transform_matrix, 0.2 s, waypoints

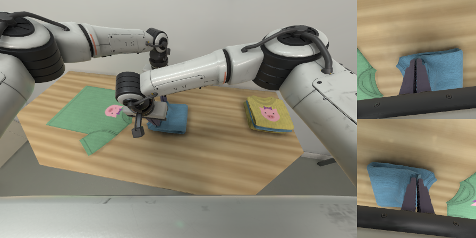R 432 96 840, 31 -4 -95, 14 99 0, 4. L 572 74 839, -3 1 -100, -14 -99 0, 3. Base. Head 0 54. Camera 143 0 1263, 59 0 -81, 0 -100 0
right matrix: -0.941 0.139 0.308 0.432 0.132 0.990 -0.041 0.096 -0.311 0.002 -0.950 0.840; gripper: 0.004
left matrix: 0.989 -0.144 -0.034 0.572 -0.144 -0.990 0.005 0.074 -0.034 0.000 -0.999 0.839; gripper: 0.003
base: 0.000 0.000 0.000
head: -0.001 0.944

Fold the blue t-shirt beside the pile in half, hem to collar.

right matrix: -0.943 0.139 0.304 0.433 0.133 0.990 -0.042 0.099 -0.306 0.001 -0.952 0.829; gripper: 0.003
left matrix: 0.989 -0.144 -0.034 0.572 -0.144 -0.990 0.005 0.078 -0.034 0.000 -0.999 0.828
base: 0.000 0.000 0.001
head: 0.001 0.943
